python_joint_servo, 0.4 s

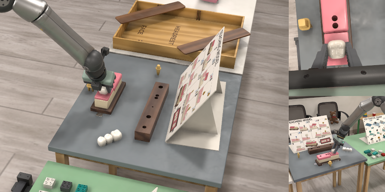R joints 61 41 -19 102 64 39 75, 275 -546 866, 45 -17 -88, -34 -94 0, 34. Torso joints 500. Base. Camera -1187 -549 1979, 78 -8 -62, -8 -100 3
arm.servo_j([1.067, 0.716, -0.325, 1.772, 1.116, 0.682, 1.302])
arm.gripper.move(0.034)
torso.move(0.500)
base.move(0.000, 0.000, 0.000)

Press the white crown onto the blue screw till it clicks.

arm.servo_j([1.061, 0.712, -0.331, 1.772, 1.108, 0.685, 1.312])
arm.gripper.move(0.047)
